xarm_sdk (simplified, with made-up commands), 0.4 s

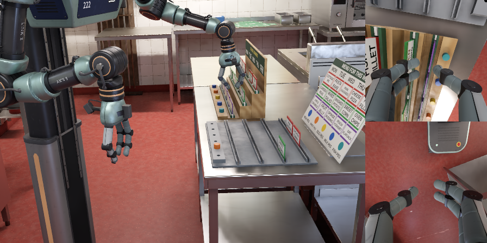R 277 -240 169, 0 0 -100, -2 100 0, 26, tips 0 -22 146, 12 21 147, -12 21 147. L 385 571 139, 11 6 -99, -89 -45 -13, 22, tips 0 20 146, 12 -19 146, -12 -19 147. Base. Camera 763 -1055 594, -33 88 -35, 94 34 -4
right.set_servo_cartesian([276.6, -240.5, 169.0, 179.8, -0.1, -179.0])
right.set_gripper_position(175)
right.move_thumb(0.0, -22.1, 145.5)
right.move_index(11.5, 21.0, 146.5)
right.move_middle(-11.5, 21.0, 146.5)
left.set_servo_cartesian([384.6, 570.8, 139.4, -172.7, -0.1, -63.2])
left.set_gripper_position(150)
left.move_thumb(0.0, 20.4, 145.7)
left.move_index(11.5, -19.1, 146.4)
left.move_middle(-11.5, -18.8, 147.0)
base.move(0.0, 0.0, 0.0)

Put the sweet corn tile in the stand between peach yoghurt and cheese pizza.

right.set_servo_cartesian([276.7, -240.2, 169.1, 179.7, -0.1, -179.0])
right.set_gripper_position(174)
right.move_thumb(0.0, -22.6, 146.1)
right.move_index(11.5, 21.1, 146.2)
right.move_middle(-11.5, 21.1, 146.2)
left.set_servo_cartesian([430.2, 484.7, 139.6, -170.4, -0.3, -64.4])
left.set_gripper_position(152)
left.move_thumb(0.0, 20.5, 145.6)
left.move_index(11.5, -19.4, 146.5)
left.move_middle(-11.5, -19.0, 147.0)
base.move(0.0, 0.1, 0.0)
